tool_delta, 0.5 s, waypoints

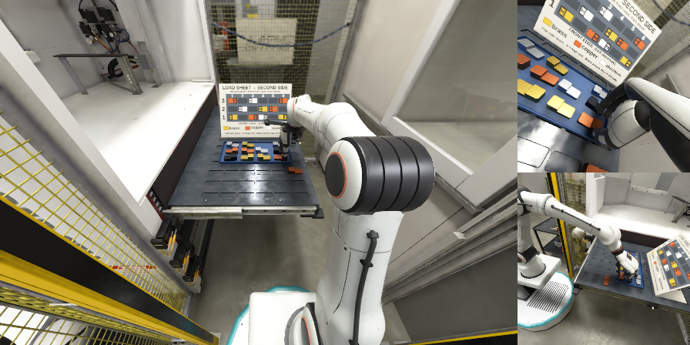R 129 493 711, 0 100 -1, 7 1 100, 35, tips 21 38 177, 34 95 178, 9 94 178, -14 57 94, -30 56 84. Base. Head 0 42. Camera 562, 0 67 74, 100 0 0

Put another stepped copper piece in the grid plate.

R499500523500500500499t500500500i500501500m500500500r500500500l500500500 B500500500
